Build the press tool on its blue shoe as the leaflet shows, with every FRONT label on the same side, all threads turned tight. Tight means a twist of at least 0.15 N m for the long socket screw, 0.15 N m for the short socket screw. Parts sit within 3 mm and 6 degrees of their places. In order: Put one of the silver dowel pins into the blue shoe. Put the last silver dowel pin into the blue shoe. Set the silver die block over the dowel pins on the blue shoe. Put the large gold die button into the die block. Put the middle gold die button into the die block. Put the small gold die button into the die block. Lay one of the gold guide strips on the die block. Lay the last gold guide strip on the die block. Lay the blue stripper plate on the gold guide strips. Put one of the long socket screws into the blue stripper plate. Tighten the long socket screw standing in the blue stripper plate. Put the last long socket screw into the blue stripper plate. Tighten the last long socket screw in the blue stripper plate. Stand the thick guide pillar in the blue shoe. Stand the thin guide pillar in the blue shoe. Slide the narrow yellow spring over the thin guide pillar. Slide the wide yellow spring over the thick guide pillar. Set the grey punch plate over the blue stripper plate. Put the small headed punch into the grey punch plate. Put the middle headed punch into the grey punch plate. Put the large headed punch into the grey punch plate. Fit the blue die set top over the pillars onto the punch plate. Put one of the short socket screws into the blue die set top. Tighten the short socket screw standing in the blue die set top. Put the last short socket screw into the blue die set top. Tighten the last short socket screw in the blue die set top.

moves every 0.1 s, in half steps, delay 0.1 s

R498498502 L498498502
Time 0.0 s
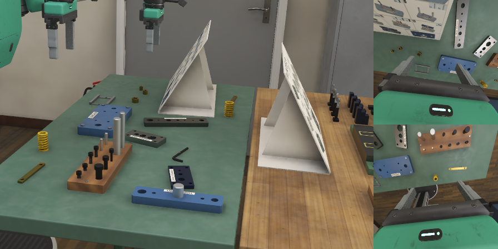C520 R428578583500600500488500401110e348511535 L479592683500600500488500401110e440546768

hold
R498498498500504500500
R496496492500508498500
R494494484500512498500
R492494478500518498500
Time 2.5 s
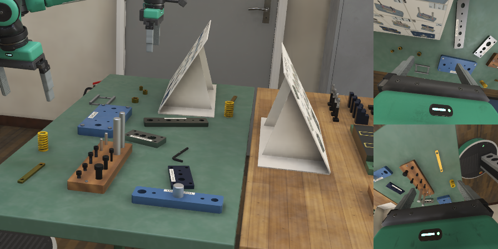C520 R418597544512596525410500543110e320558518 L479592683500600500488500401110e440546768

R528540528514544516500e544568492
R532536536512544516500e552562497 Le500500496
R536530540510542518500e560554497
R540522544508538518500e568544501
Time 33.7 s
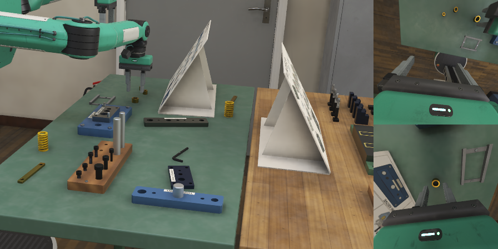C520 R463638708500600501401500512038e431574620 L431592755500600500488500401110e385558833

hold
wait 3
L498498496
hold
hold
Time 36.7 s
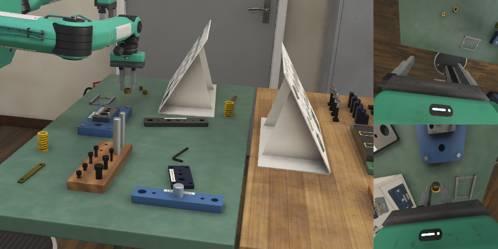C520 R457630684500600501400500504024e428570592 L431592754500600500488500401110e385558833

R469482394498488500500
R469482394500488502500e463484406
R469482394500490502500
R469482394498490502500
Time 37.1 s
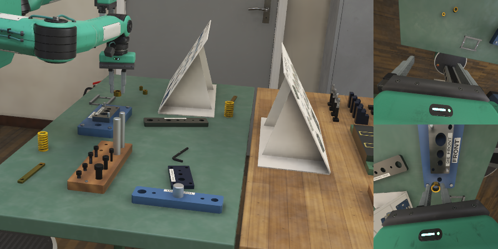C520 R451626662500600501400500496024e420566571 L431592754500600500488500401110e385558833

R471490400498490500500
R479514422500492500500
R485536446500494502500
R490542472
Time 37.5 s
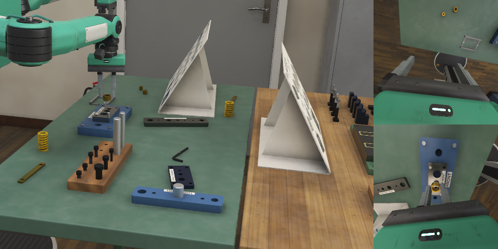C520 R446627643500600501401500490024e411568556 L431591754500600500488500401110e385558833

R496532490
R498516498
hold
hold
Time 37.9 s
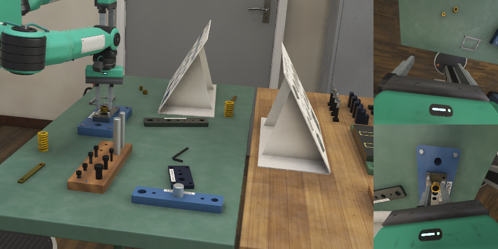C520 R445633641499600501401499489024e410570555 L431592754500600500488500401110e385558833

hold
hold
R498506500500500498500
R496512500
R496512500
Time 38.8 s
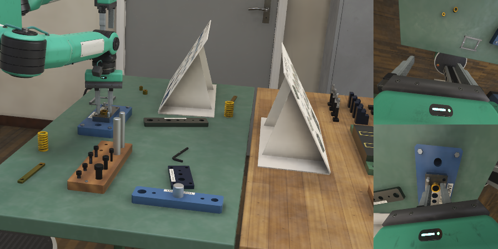C520 R445637641500600501401500489024e410572556 L431592754500600500488500401110e385558833

hold
hold
R498498498
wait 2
R498498498500500500510
hold
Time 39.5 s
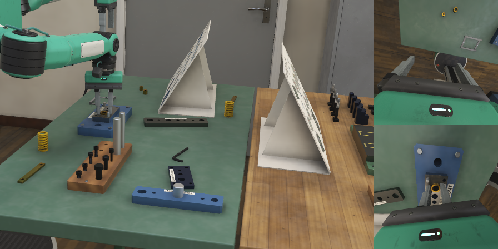C520 R445637641500600500401500489024e410572556 L431592754500600500488500401110e385558833

hold
hold
hold
R498490500
R498484500500500500466
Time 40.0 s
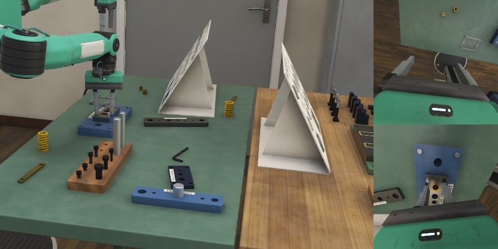C520 R445637641500600500401500489034e410572556 L431592754500600500488500401110e385558833

hold
hold
hold
hold
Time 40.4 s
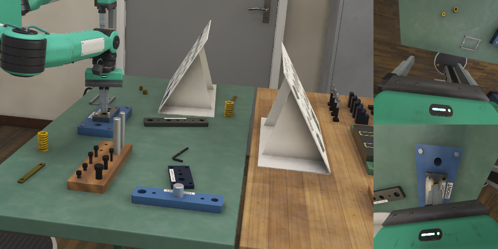C520 R445635641500600500401500489000e410571556 L431592754500600500488500401110e385558833

R498504498
R498508498
R498510498
R498508498
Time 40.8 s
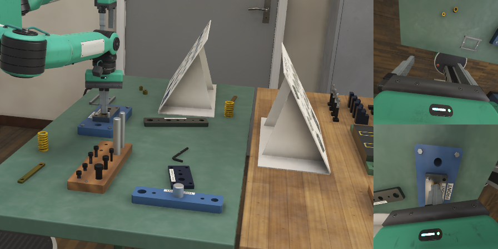C520 R445637641500600500401500489000e410572556 L431592754500600500488500401110e385558833

R498504498
hold
hold
R498486498 L508508492500500500460
R496466494 L520520486500500500460
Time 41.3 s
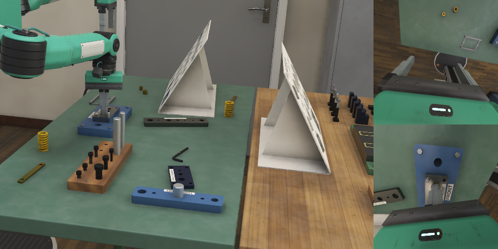C520 R445637641500600500401500489000e410572556 L431592754500600500488500401110e385558833

R492444478 L536536478500500500460
R486434458 L550548473500500500460e546500476
R483436434e457462450 L558556467502500498470e556500469
R479446416 L562558465
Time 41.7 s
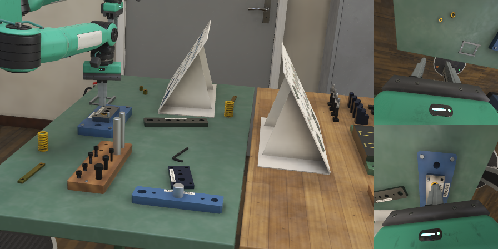C520 R444626635500600500401500489000e404566549 L440601750499600500488500401032e394558828

R477450410 L564560463
R477450410 L566562463
R477452410 L566564465
R479452410 L566562467
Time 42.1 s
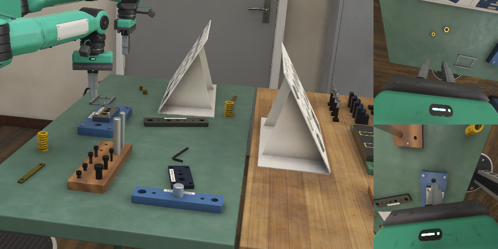C520 R439615617500600501401500489000e389561535 L454614742500600500488500401031e406561820

R477452412 L562562467e552516457
R477450412 L558562469
R477452412 L542558478
R479456416e434488471 L524554488
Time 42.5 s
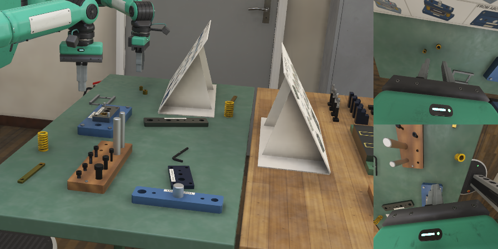C520 R435605598500600501401500489000e373560526 L468628735500600500488500401031e416565812

R481474430 L508542496
R483496444498500500500 L500530498
R488516466
R496522486 L500504502
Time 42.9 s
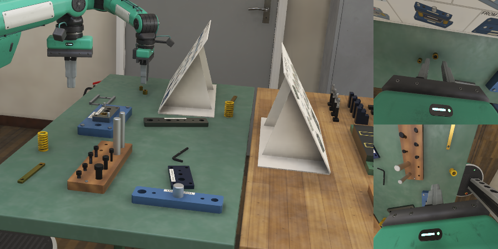C520 R432601583500600500401500489000e362560522 L469636734500600500488500401031e417568811

R500516498
hold
hold
hold
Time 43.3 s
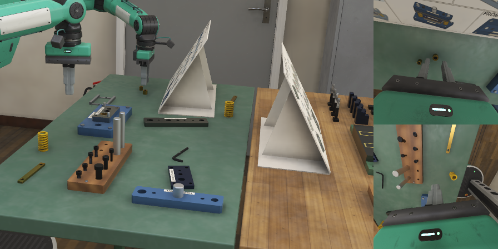C520 R432604582500600500401500489000e362560522 L470636734500600500488500401031e417568811

hold
L498498500
hold
R498498502
R498498504 L498498502
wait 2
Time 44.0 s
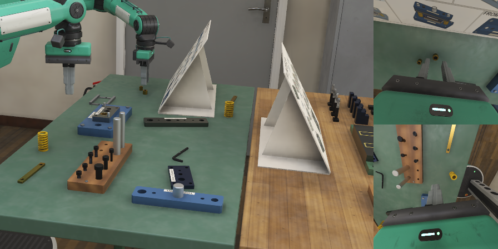C520 R432604583500600500401500489000e362560522 L470636734500600500488500401031e417568811

hold
L500510502500502500500
L500520502
L500526502
L500526502
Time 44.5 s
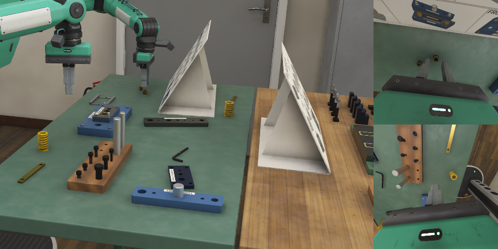C520 R432604583500600500401500489000e362560522 L470640734500600500487500401031e417570811

L500524502
L498518502
L498508500
hold
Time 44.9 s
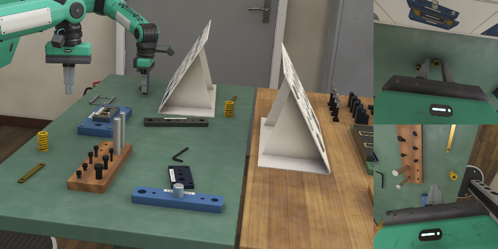C520 R432604583500600500401500489000e362560522 L470644735500600500487500401031e417572811

hold
L498498502500500500468
hold
hold
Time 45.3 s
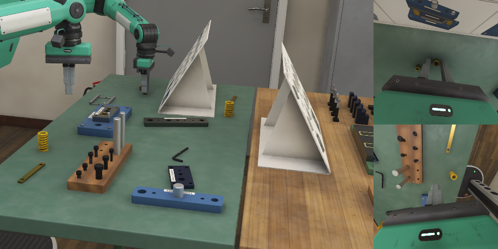C520 R432604583500600500401500489000e362560522 L470644735500600500487500401017e417572811

hold
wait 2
L498482500
L498462494e502482500
L492444474e514474486
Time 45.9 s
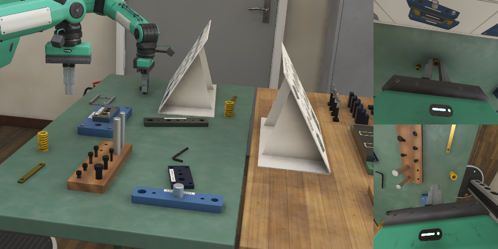C520 R432604583500600500401500489000e362560522 L470642735500600500487500401016e417570811

L483440450e526476472
L477454424e538484456
L471474406500502500500e547494444
L469484400e549496437
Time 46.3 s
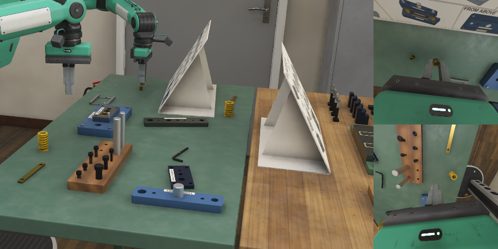C520 R432604583500600500401500489000e362560522 L467632722500600500487500401016e424566803

L469486400e549496431
L469484400e547496426
L469484400e545498422
L469486400498502500500e541500420
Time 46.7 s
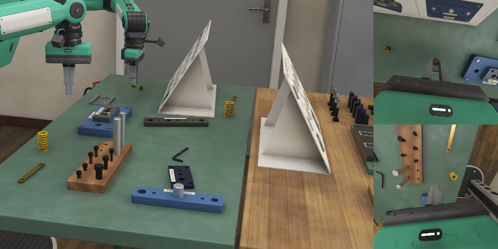C520 R432604583500600500401500489000e362560522 L460629701500600501487501401016e434565788

L471486400e539498412
L471486400e535492408
L471484402e531496404
L469484402500502500500e525496408
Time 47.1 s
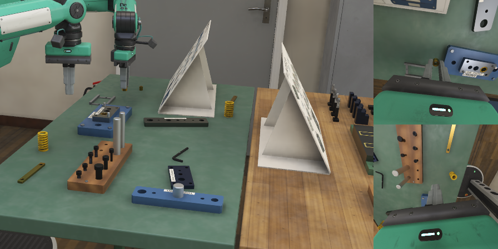C520 R432605583500600500401500489000e362561522 L454626679500600500486500401016e442564769

Re502496500 L469484402
L469490402
L471494406
L477520430
